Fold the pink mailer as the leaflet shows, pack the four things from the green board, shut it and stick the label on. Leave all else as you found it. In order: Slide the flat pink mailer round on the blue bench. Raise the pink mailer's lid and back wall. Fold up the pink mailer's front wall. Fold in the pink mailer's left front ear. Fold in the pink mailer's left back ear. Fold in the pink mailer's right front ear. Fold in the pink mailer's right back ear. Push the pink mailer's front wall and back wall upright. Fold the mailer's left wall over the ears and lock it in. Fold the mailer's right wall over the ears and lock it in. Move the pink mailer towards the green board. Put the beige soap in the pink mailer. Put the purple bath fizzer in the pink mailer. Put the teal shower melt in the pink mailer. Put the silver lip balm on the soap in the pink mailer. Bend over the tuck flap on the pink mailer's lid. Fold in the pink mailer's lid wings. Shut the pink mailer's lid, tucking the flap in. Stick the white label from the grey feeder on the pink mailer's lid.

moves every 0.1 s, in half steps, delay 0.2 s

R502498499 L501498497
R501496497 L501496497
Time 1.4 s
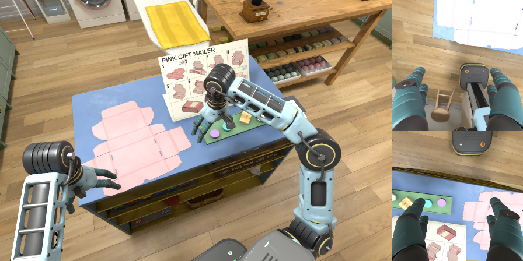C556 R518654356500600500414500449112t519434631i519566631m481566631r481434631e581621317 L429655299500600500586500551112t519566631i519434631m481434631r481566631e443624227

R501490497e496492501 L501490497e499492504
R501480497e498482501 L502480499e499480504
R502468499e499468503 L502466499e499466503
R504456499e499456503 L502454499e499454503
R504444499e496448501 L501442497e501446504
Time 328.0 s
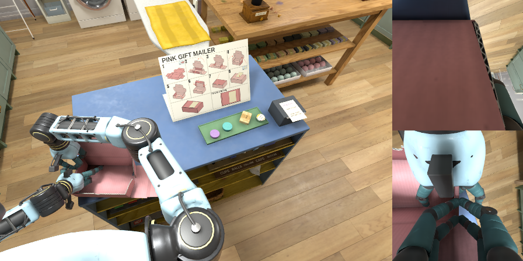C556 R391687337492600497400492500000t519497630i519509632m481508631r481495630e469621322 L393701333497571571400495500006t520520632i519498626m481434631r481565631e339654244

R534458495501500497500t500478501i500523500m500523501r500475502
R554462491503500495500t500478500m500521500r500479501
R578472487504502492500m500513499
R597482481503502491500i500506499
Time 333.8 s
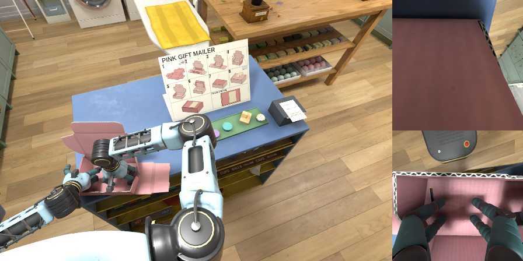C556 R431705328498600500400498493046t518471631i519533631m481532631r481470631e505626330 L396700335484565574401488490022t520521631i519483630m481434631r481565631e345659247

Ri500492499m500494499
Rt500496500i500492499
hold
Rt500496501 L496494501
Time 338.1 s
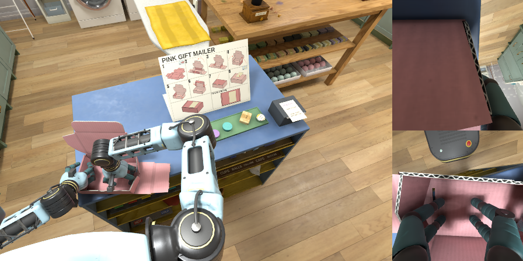C556 R431705329500600501400500492045t519470631i519531631m481530631r481469631e504626330 L394700336486564576401487493019t520510631i519475635m481484634r481524635e343658246

Lt497502499i500492500
Rt500497501i500502501 Lt497502499i500490500m500516494r500495498
L498500501i500494500m500516494r500496498
Lt499498499i500501500m500516493
Rt500496501m500500499 Lt501495500i500505500
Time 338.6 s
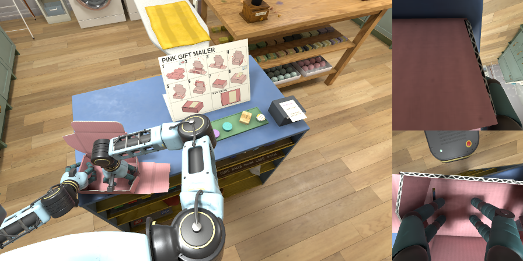C556 R431705329500600501400500492045t519470631i519531631m481531631r481469631e504626330 L394700336486564576401487493030t517513631i519467635m481487633r481519632e343658246

hold
Ri500501500
Rr500499500 Lt502497499
Lt503497499
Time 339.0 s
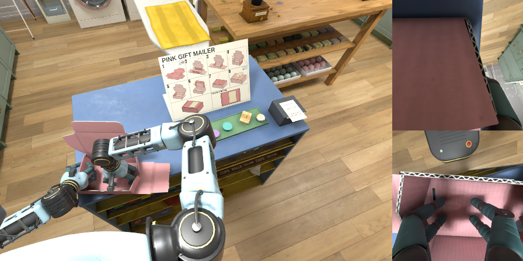C556 R431705329500600500400500492045t519470631i519531631m481531631r481469631e504626330 L394700336486564576401487493026t518512632i519470635m481488633r481517631e343658246

Rr500499500 Lt503496498
Rr500499500 Lt502495498
Rt500495500i500500501r500500501 Lt500494497
Rr500500501 Lt498494497
R504514499t500489500i500506500m500506500r500494500
R501504497t500476499i500521500m500518501r500479500
R499492498t500464497i500537498m500529501r500463498
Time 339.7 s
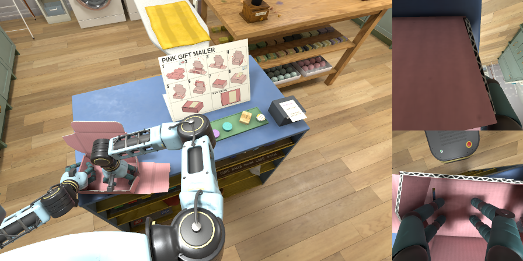C556 R431705329500600500400500492047t519468631i519531631m481531631r481469631e504626330 L394700336486564576401486493024t520511631i519471635m481487633r481517631e343658246

R493470498t500459493i500550491m500535497r500450491
R485448499t500466487i500555475m500549482r500443474
R482428495t500466478i500537478m500543477r500457472
R485422492t500472475i500518486m500528482r500475479 Lt500502502
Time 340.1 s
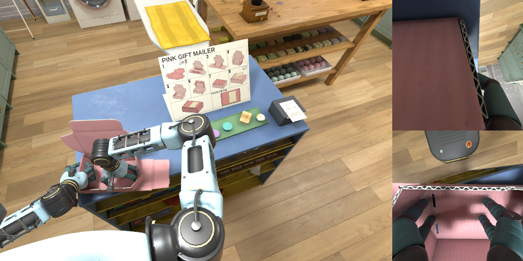C556 R431705329500600500400500492111t518434629i519561631m481555632r481440631e504626330 L394700336486564576401486493024t518511630i519471635m481489632r481517631e343658246

R492422494t500483484i500507494m500511492r500496496 Lt500503503i500501500r500497500
R498424494499502503500t500497496i500510491r500503503e508464506 Lt500503504r500496500
R503432497497508505500t500503504i500511490m500506495r500504504e518468505 Lt500500502r500493499
R511446494494512508500t500505505i500505495m500512489e530476503 Lt500496499i500499500m500512494r500489497
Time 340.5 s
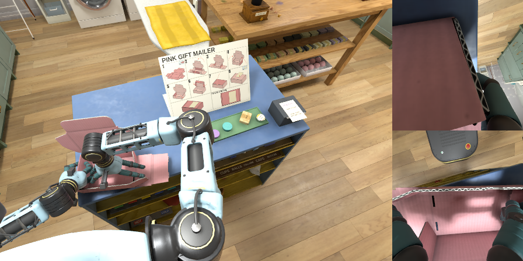C556 R429693328501600500400501491112t518400607i519589618m481587619r481402610e503621331 L393699336486564575401487493025t519513632i519472635m481492631r481520632e342657246

R519458494491520511500i500506493m500513487r500501501 Lt500493496m500513493r500487496
R527466493487526513500i500508492
R535474493484534516500i500508491m500501498
R542480493480540517500i500504495m500500499 Lt500500499r500500499
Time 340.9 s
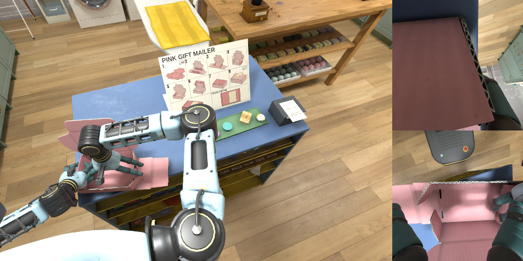C556 R430686327499600498400498495112t518405612i519591616m481594613r481405613e506618331 L393699336487564575401488493024t519512633i519472635m481491631r481518632e342657246

R544488492479544520500i500499500m500502498 Lt500502500r500501500
R546492491478544518500i500501499 Lt500502500r500501500
R543494490478542518500m500504497
R541496491478542518500 Lt500498500m500514493r500496499
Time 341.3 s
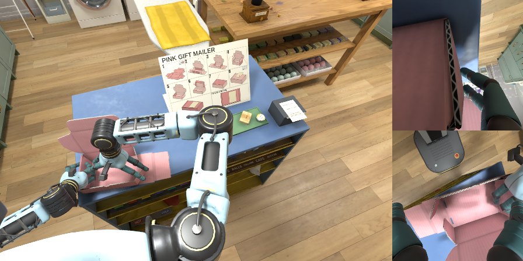C556 R436682326487599490402489518112t518407614i519591616m481591615r481405612e521619329 L394700336486564576401487493025t519513631i519472635m481492631r481519631e343658246

R542498493480540517500 Lt500495499r500493499
R540498493480540517500
R540500493480540517500
R538502494480540517500
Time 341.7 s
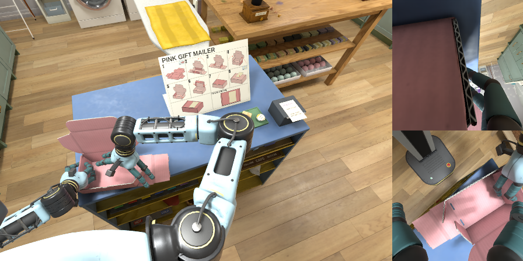C556 R442681325475595483410484541112t518407614i519593614m481595613r481405612e533621324 L394700336486564575401487493025t519513632i519472635m481493631r481519632e343658246

R538504494480540517500
R538506494480540517500
R538510494480540517500
R536512494480540517500
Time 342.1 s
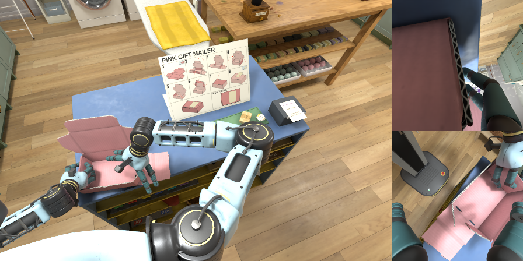C556 R447681324464591480421481559112t518407614i519593614m481595613r481405612e542622319 L394700336486564576401487493024t519512631i519472635m481493631r481519632e343658246

R536514494480540517500
R535516497480540517500
R535518497480538517500
R533518498482538514500
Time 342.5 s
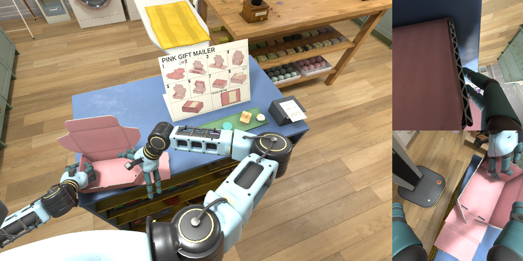C556 R453683323451585480437482576112t518407614i519593614m481595613r481405612e551622311 L394700336486564576401487493024t519512631i519472635m481493631r481519632e343658246

R533520498482538514500
R531524498482538514500
R531526498480540517500
R531526498480540517500
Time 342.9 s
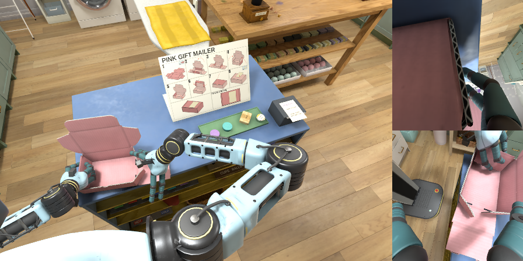C556 R458686323441579483456486589112t518407614i519593614m481595613r481405612e558621304 L394700336486564576401487493024t519512631i519472635m481493631r481519632e343658246

R530526501482538516500
R528526501484536516500
R521524506485530513500
R516522510489526510500
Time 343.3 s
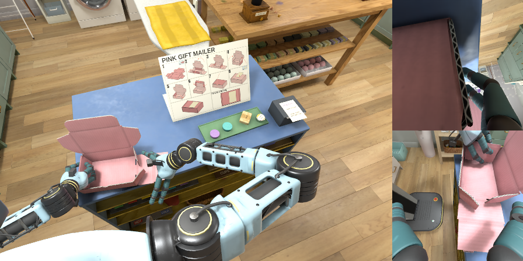C556 R463690324430570489479494598112t518407614i519593614m481595613r481405612e563620296 L394700336486564576401487493024t519512631i519472635m481493631r481519632e343658246

R507520515492518507500
R499518517
R493516517
R487514517
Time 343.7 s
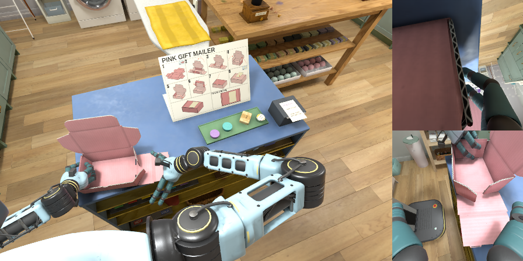C556 R465693326425566495492499600112t518407614i519593614m481595613r481405612e564620295 L394700336486564576401487493024t519512631i519472635m481493631r481519632e343658246

R484512516500502500500
R480510511
R477508506e484510522
R475504502e484506522
